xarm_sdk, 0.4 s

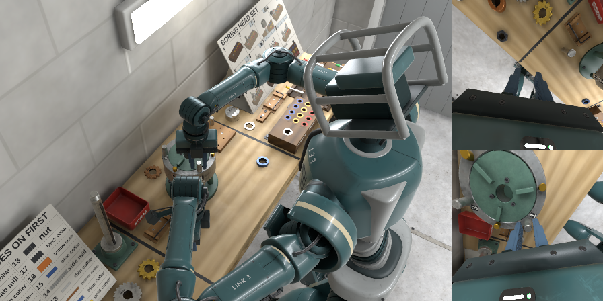R 446 48 179, 0 0 -100, -83 -56 0, 22. L 313 270 199, 0 0 -100, 52 -85 0, 30. Base. Camera -70 725 1219, 35 -55 -76, -85 -53 0
right.set_servo_cartesian([445.5, 47.7, 179.2, 179.9, -0.1, -56.1])
right.set_gripper_position(172)
left.set_servo_cartesian([313.2, 269.7, 198.9, 179.9, -0.1, 31.6])
left.set_gripper_position(230)
base.move(0.0, 0.0, 0.0)

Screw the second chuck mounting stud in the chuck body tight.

right.set_servo_cartesian([445.7, 47.6, 177.5, 179.9, 0.4, -0.6])
left.set_servo_cartesian([313.1, 269.6, 198.9, 179.9, -0.1, 31.6])
base.move(-0.2, 0.0, 0.0)
